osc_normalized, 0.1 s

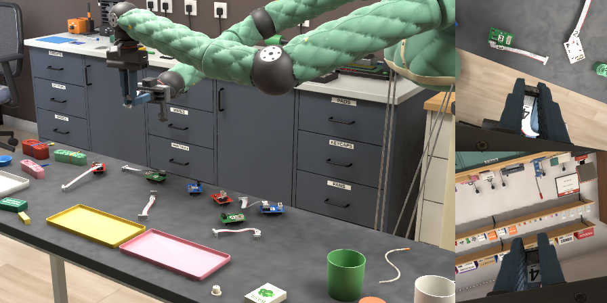R 916 -116 1024, 59 81 0, -81 59 0, 16. L 921 -109 1050, 0 1 -100, 81 -59 -1, 16. Camera 942 1724 1521, -15 -93 -34, -99 16 0

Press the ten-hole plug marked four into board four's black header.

[-0.002, 0.002, -0.003, 0.000, 0.000, 0.000, 1.00, 0.001, -0.001, 0.004, 0.000, 0.000, 0.000, 0.44]
